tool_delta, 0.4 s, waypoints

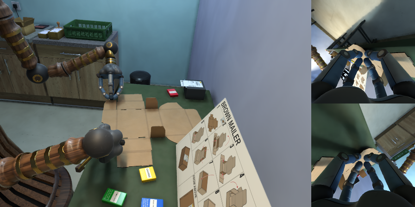R -153 608 607, -9 70 70, -9 -71 70, 18, tips 0 -22 181, 16 0 179, 0 16 179, -16 0 179. L -201 606 961, 10 70 -71, -10 71 70, 15, tips 0 19 180, 16 0 178, 0 -15 179, -16 0 179. Base. Camera 1453, 4 55 83, 100 -6 0

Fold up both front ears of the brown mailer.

R501563520499500500491t500509497m500500500r500500500 L502438521501500500496t500495498i500500500m500500500r500500500 B500500500
